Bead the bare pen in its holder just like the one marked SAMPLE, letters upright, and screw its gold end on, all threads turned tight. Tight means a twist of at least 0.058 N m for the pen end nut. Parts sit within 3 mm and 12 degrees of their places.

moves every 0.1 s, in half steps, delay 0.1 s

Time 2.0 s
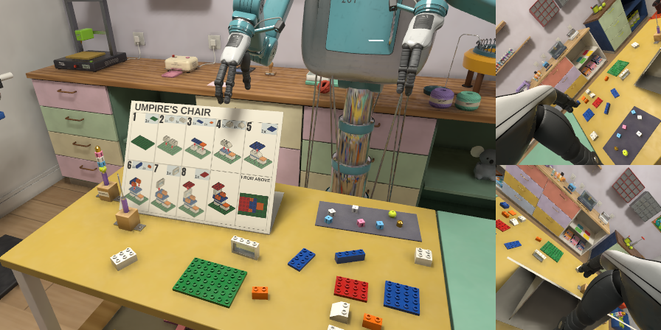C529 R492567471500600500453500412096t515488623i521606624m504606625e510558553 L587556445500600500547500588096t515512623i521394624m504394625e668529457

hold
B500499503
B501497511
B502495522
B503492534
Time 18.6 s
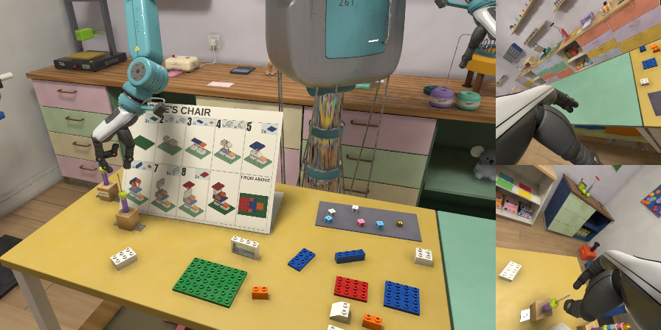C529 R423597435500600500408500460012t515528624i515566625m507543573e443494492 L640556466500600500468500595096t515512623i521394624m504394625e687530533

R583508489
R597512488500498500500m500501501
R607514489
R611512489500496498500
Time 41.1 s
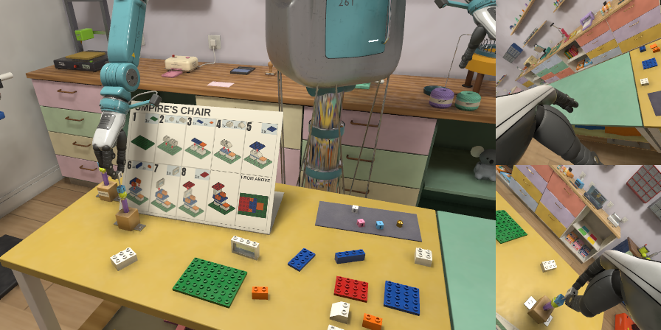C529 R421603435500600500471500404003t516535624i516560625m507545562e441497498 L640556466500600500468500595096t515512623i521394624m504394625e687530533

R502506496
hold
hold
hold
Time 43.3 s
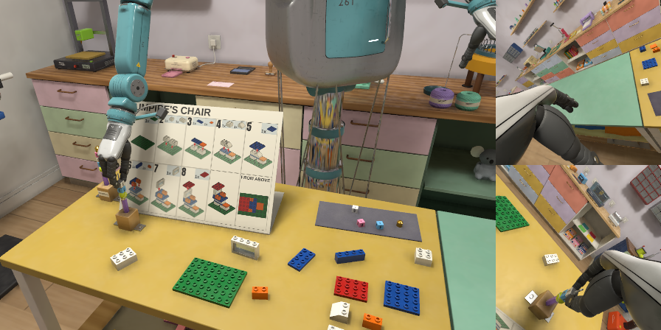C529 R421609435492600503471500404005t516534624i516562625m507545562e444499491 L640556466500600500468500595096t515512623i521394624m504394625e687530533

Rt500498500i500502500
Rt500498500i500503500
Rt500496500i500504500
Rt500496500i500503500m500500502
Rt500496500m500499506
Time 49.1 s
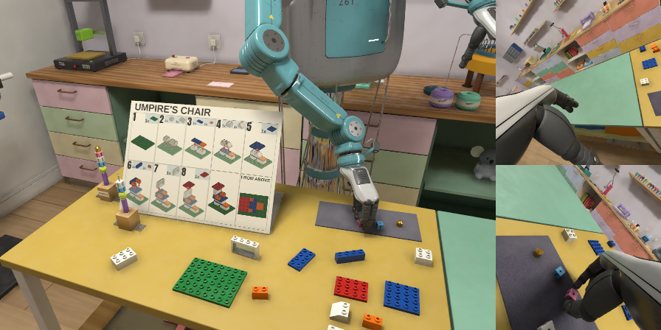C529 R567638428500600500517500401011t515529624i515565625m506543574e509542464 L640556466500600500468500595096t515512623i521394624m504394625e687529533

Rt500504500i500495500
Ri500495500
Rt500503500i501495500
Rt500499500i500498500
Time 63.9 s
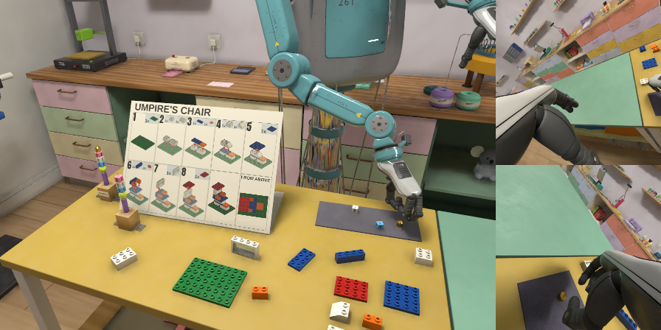C529 R590635427500600500529500404014t517527606i517567608m506544574e528560492 L640556466500600500468500595096t515512623i521394624m504394625e687530533

R506542502e525488486
R504536502e521486481
R502526500e517488485
R500514500
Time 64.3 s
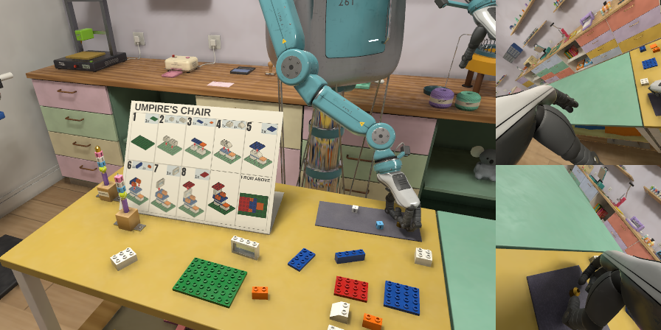C529 R591642427500600500529500404014t517527606i517567608m506544574e533557489 L640556466500600500468500595096t515512623i521394624m504394625e687529533

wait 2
R500500500t500502500i500497500
Rt501504500i501495500
hold
Rt500503500i500495500
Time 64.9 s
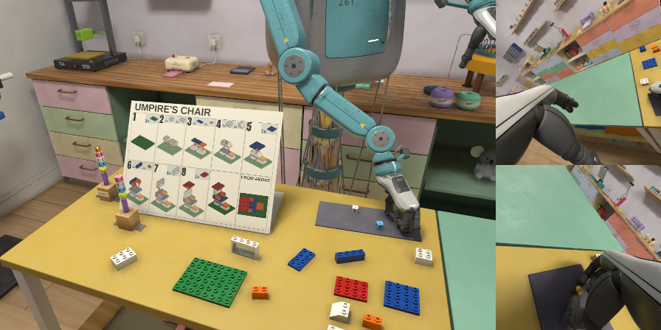C529 R591643427500600500529500404010t517529606i518564608m506544574e533557488 L640556466500600500468500595096t515512623i521394624m504394625e687530533

Rt500502500i500495500
Rt500502500i500495500
Rt500502500i501495500
Ri500499500
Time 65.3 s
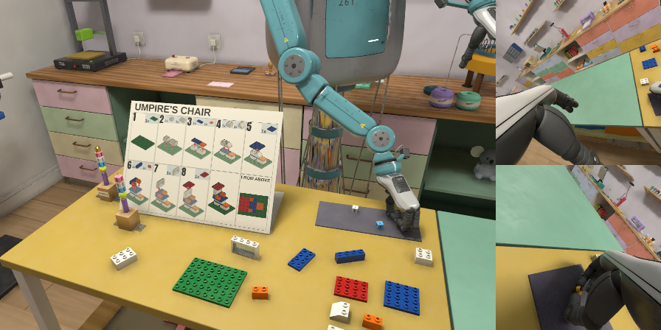C529 R591643427500600500529500404005t518532607i518559608m506544574e533557488 L640556466500600500468500595096t515512623i521394624m504394625e687530533

Rt500500499i500499499
Rt500503498i500497498m500500497
R500498500t501504497i501495497
R498478500m500500497
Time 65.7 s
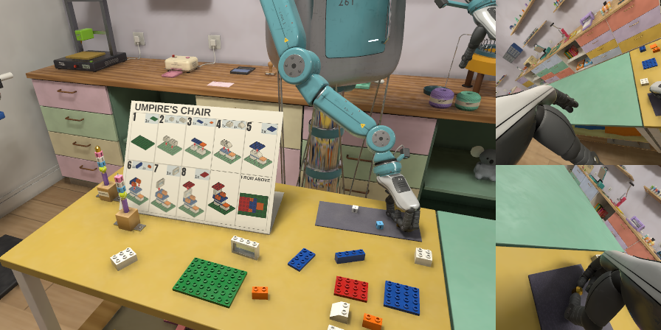C529 R591643427500600500529500404003t517533606i518558608m506544573e533557488 L640556466500600500468500595096t515512623i521394624m504394625e687530533

R494454498t501505498i501494497m500500497
R480430493500498500500i501494498m500500497
R467414488m500500497
R455404483m500500497
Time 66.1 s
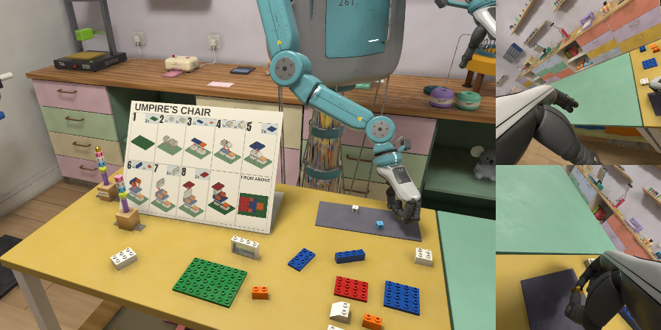C529 R588632426500600500529500404002t518534606i518558608m507544569e522560490 L640556466500600500468500595096t515512623i521394624m504394625e687530533

R449400483500498500500
R441402482i501494497m500500497e427492481
R435406482502496500500
R425414481t500504498m500500497
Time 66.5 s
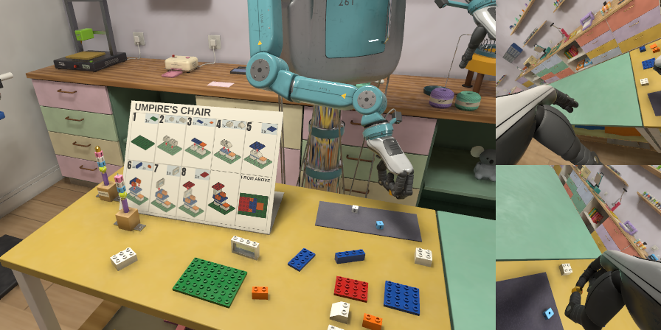C529 R577611423500600499531499405002t518534606i518558608m507544566e507559487 L640556466500600500468500595096t515512623i521394624m504394625e687529533

R415422483
R405436484500498502500
R397446488500496502500m500501499
R392456489
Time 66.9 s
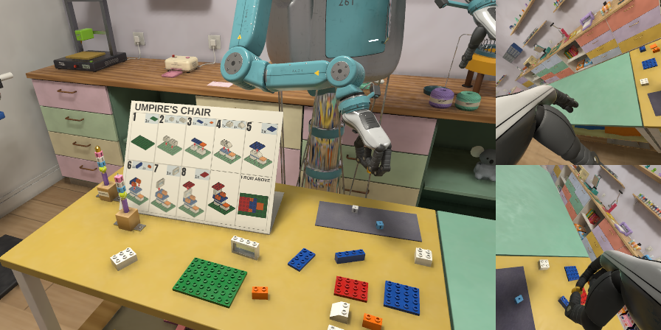C529 R559596419500600499533499406002t518534606i518558608m507544563e489555486 L640556466500600500468500595096t515512623i521394624m504394625e687530533

R388464491502498500500
R388472493502498500500
R386478493500496500500
R384482495
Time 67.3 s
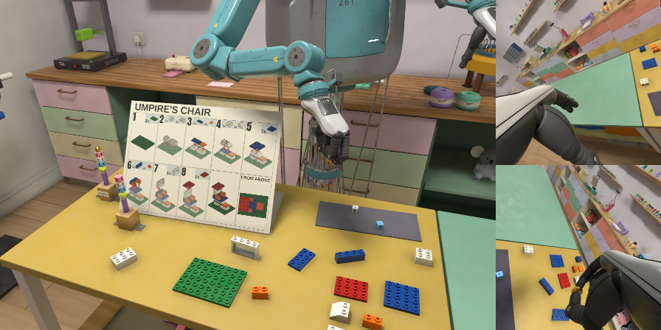C529 R536589418500600500535500406003t518534606i518558608m507545563e470545489 L640556466500600500468500595096t515512623i521394624m504394625e687529533

R384486497500498500500e410428525
R384490499502498500500
R384494501502498500500
R383498505500496500500
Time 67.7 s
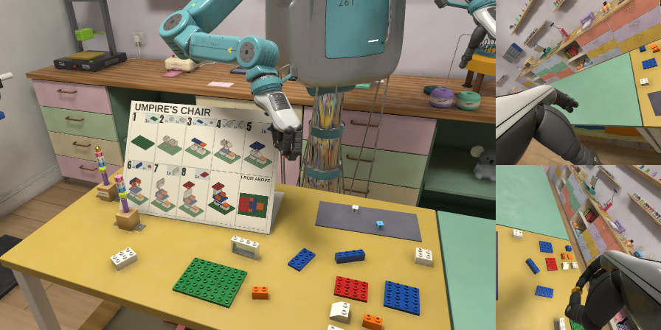C529 R512586417500600500537500407003t518534606i518558608m507545563e452529495 L640556466500600500468500595096t515512623i521394624m504394625e687530533

R383500507
R385502509500498500500e457402515
R389506511502498500500e471426520
R389510513e480458529
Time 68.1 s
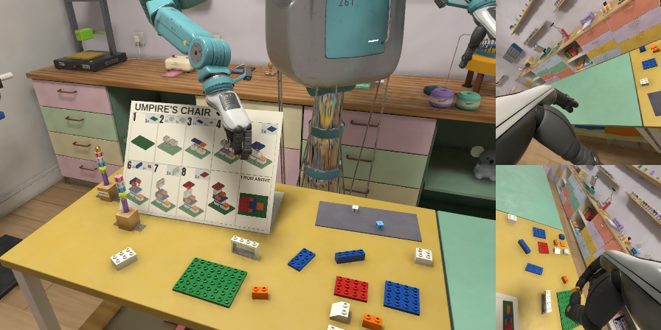C529 R488586419501600500539500408003t518534606i518557608m507545563e443510500 L640555466500600500468500595096t515512623i521394624m504394625e687529533

R387514517500498502500e485486541
R384516521500496502500e491510546
R384516523
R386520525
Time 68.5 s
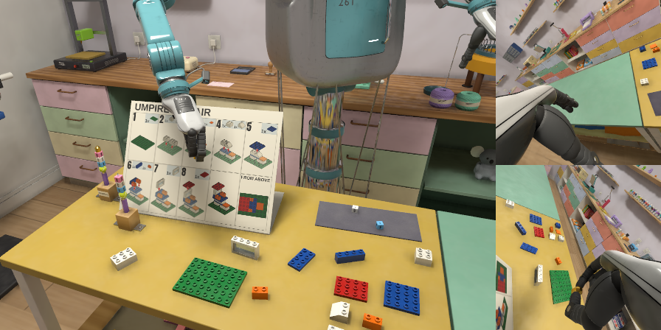C529 R464589422500600500541500409003t518534606i518558608m507545563e441511509 L640556466500600500468500595096t515512623i521394624m504394625e687530533

R388524525502498502500
R390526527500496502500
R392528529
R398530532
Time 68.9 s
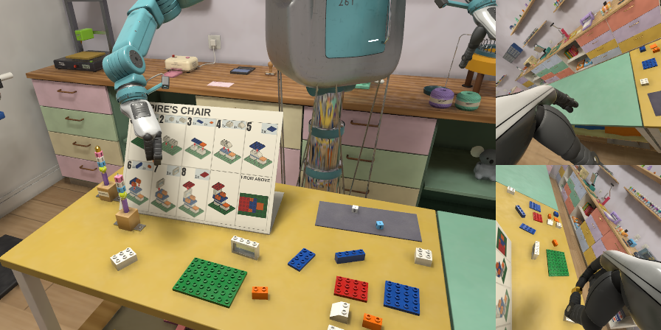C529 R441594428500600500542500409003t518534606i518558608m507545563e443520513 L640556466500600500468500595096t515512623i521394624m504394625e687530533

R406526528502498502500
R422522523
R443516517500498502500
R467510510
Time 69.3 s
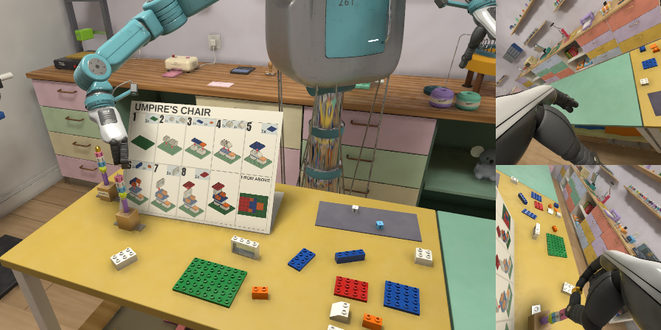C529 R423599433500600500543500410003t518534606i518558608m507545563e446525508 L640556466500600500468500595096t515512623i521394624m504394625e687530533

hold
hold
hold
hold
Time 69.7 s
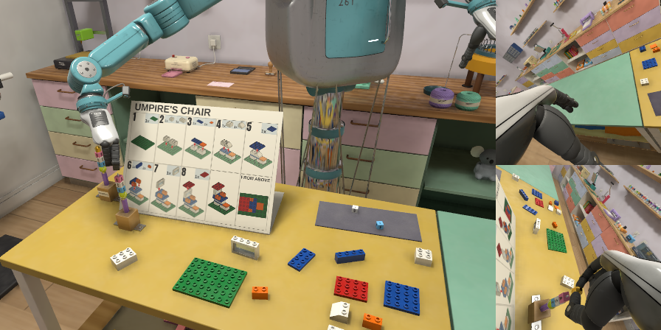C529 R420600434500600500543500410003t518534606i518558608m507545563e447526507 L640556466500600500468500595096t515512623i521394624m504394625e687530533

Re508516498
Re516532499
Re520538495
Re523538491
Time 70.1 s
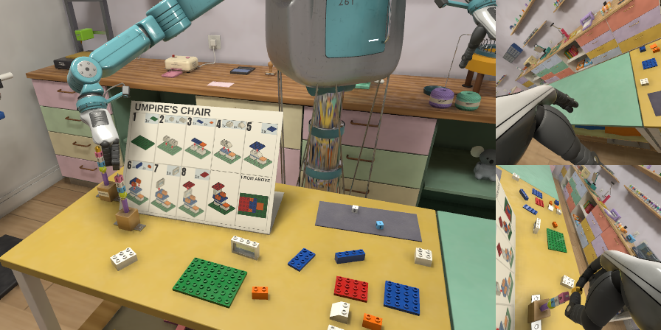C529 R420600434500600500543500410003t518534606i518558608m507545563e449531507 L640556466500600500468500595096t515512623i521394624m504394625e687530533

Re525534490
Re523532485
Re525530482
Re527528478
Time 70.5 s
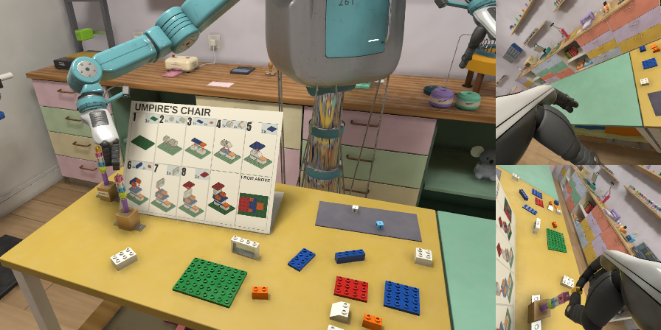C529 R420600434500600500543500410003t518534606i518558608m507545563e455537504 L640556466500600500468500595096t515512623i521394624m504394625e687530533

Re523522477
hold
hold
hold
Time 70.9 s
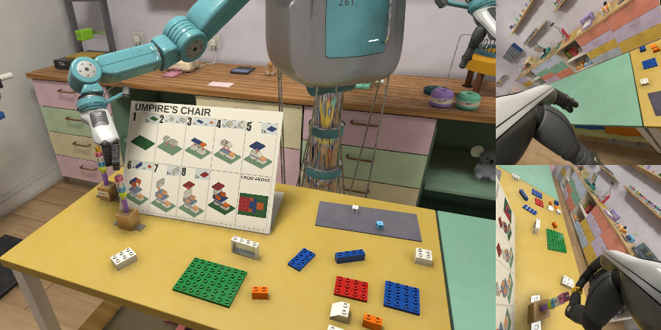C529 R420600434500600500543500410003t518534606i518558608m507545563e458540501 L640556466500600500468500595096t515512623i521394624m504394625e687530533

R500510500
R502518498
R502520498
R500514500
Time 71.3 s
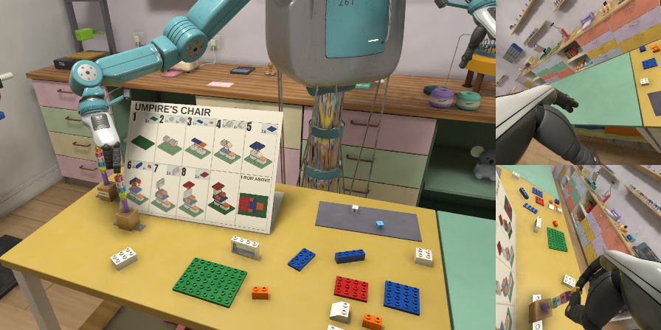C529 R421602434500600500543500410003t518534606i518558608m507545563e458540500 L640556466500600500468500595096t515512623i521394624m504394625e687530533

hold
R500502500
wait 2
R500502500
hold
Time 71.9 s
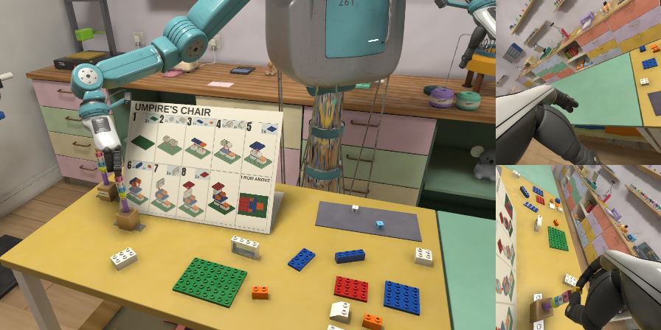C529 R421603434500600500543500410003t518534606i518558608m507545563e458540500 L640556466500600500468500595096t515512623i521394624m504394625e687530533

R500504500
hold
R500504498
R500504500
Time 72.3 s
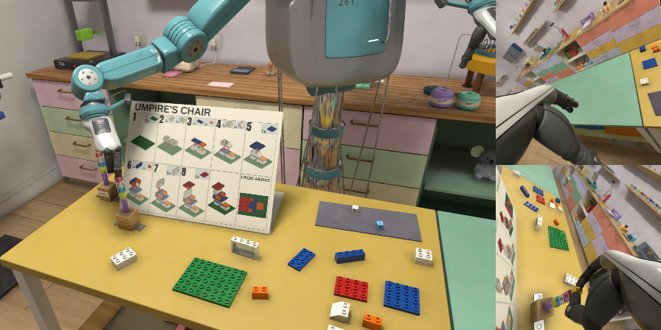C529 R421604434500600500543500410003t518534606i518558608m507545563e458540500 L640556466500600500468500595096t515512623i521394624m504394625e687530533

R500504500
R500504500
hold
R498504500
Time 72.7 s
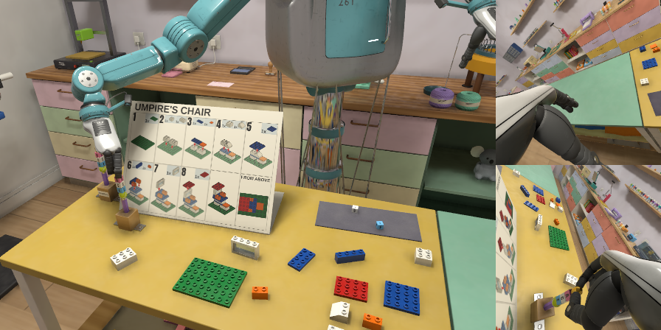C529 R421605434500600500543500410003t518534606i518558608m507545563e459540499 L640556466500600500468500595096t515512623i521394624m504394625e687530533

hold
R500504500
hold
hold
hold
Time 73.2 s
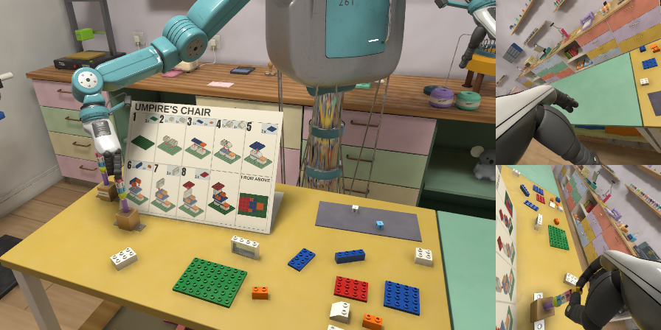C529 R420605434500600500543500410003t518534606i518557608m507545563e458539498 L640556466500600500468500595096t515512623i521394624m504394625e687530533

R500504500502534498500t499505498i501493496
R498504502502570498500
R500502506500592500500i502492496
R500504506500602502500e569570554
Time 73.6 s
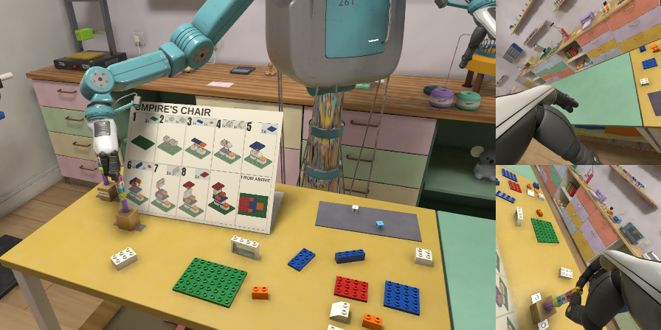C529 R420606434500600501505501400003t517533606i518557607m507545563e464548509 L640556466500600500468500595096t515512623i521394624m504394625e687530533

R500504502498610500500t501506497
R500504500498616500500
R500502502500616502500e599544456
R500502502502616502500
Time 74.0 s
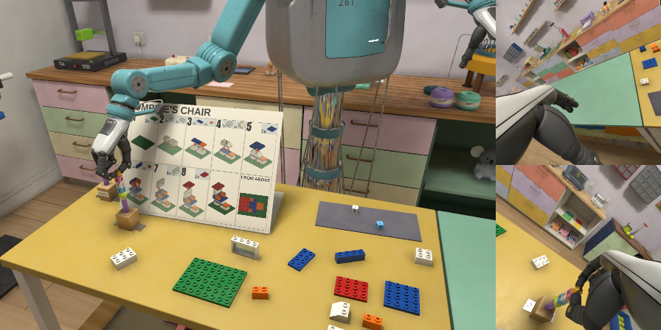C529 R420606435501600500432500427003t517534606i520557607m507545563e482560508 L640555466500600500468500595096t515512623i521394624m504394625e687530533

R502504502502616500500
R504504502502616500500
R504504502502616502500
R504504500502616502500
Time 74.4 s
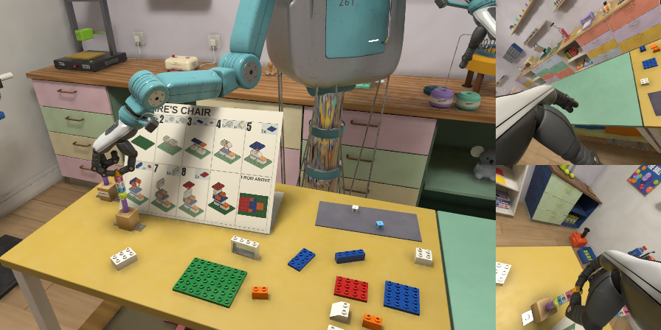C529 R420606435501600499400501500003t517534606i520557607m507545563e495558489 L640556466500600500468500595096t515512623i521394624m504394625e687530533

R504502498502610500500
R504502498502598500500
R502502500502588500500
R502502500502562500500
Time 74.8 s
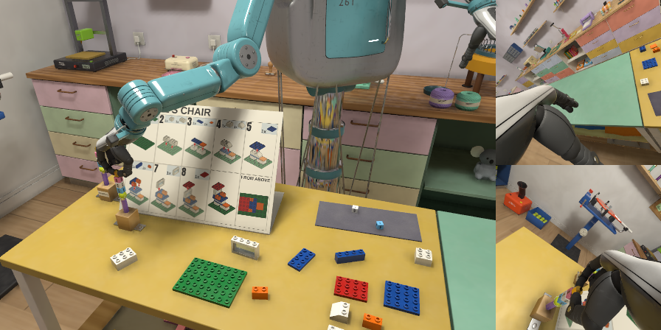C529 R421606435500600499424501565003t517534606i520557607m507545563e490545472 L640556466500600500468500595096t515512623i521394624m504394625e687530533

R502502500502530500500
hold
hold
hold
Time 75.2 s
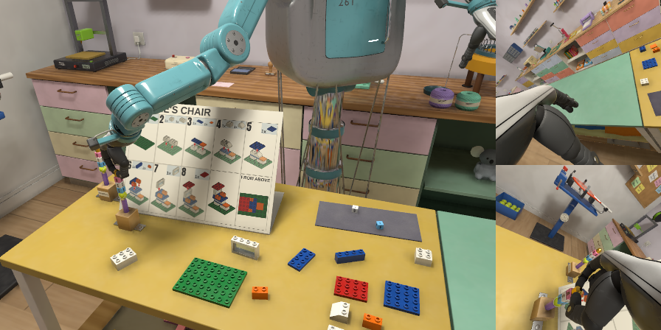C529 R421606435499600500434500575003t517534606i520557607m507545563e486540469 L640556466500600500468500595096t515512623i521394624m504394625e687530533

R500502500500498498500t501504498i500495498
R500502500500492498500t500501500i500499500
R500502500500464500500t500499500i500501500
R500504500500432500500t500498500i500501500
R498502500500410500500t500497500i500502500
